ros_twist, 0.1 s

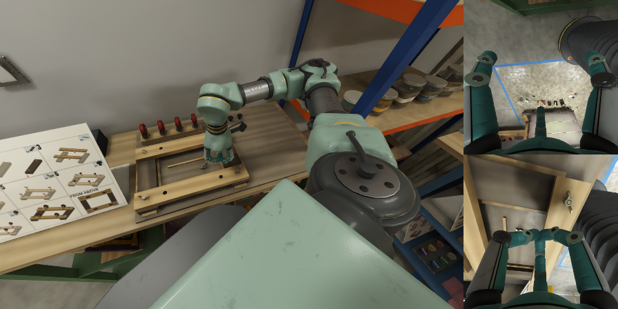R 372 -263 109, 0 0 -100, -73 69 0, 0, tips 0 -10 141, 6 2 140, -6 2 140. L 347 395 282, 0 0 -100, 0 -100 0, 142, tips 0 82 147, 71 -41 147, -71 -41 147. Base. Head -42 52. Camera 79 -51 598, 45 -42 -79, -68 -74 0

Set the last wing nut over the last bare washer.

right_twist: {linear: {x: 0.159, y: 0.085, z: -0.092}, angular: {x: 0.00, y: 0.06, z: -0.09}}
right_gripper: {position: 0.026}
right_thumb: {thumb_x: 0.000, thumb_y: 0.000, thumb_z: 0.000}
right_index: {index_x: 0.000, index_y: 0.000, index_z: 0.000}
right_middle: {middle_x: 0.000, middle_y: 0.000, middle_z: 0.000}
left_twist: {linear: {x: 0.000, y: 0.000, z: 0.000}, angular: {x: 0.00, y: 0.00, z: 0.00}}
left_gripper: {position: 0.142}
left_thumb: {thumb_x: 0.000, thumb_y: 0.000, thumb_z: 0.000}
left_index: {index_x: 0.000, index_y: 0.000, index_z: 0.000}
left_middle: {middle_x: 0.000, middle_y: 0.000, middle_z: 0.000}
cmd_vel: {linear: {x: 0.000, y: 0.000}, angular: {z: 0.00}}
head: {pan: 0.00, tilt: 0.00}
